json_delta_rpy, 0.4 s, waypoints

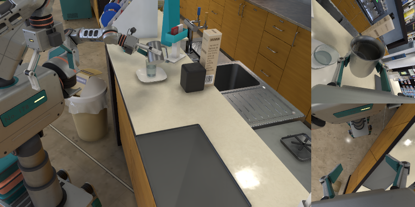R 343 7 346, 0 0 -100, 0 100 0, 144. L 374 640 176, 86 34 -37, 51 -55 67, 79. Camera 987 -488 785, -39 71 -59, 87 48 1

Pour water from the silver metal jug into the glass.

{"right": {"position": {"x": 0.3, "y": -0.4, "z": -0.1}}, "left": {"position": {"x": 32.1, "y": -45.2, "z": 27.8}, "rotation": {"roll": 5.8, "pitch": 9.5, "yaw": -1.4}, "grip": 0.48}}
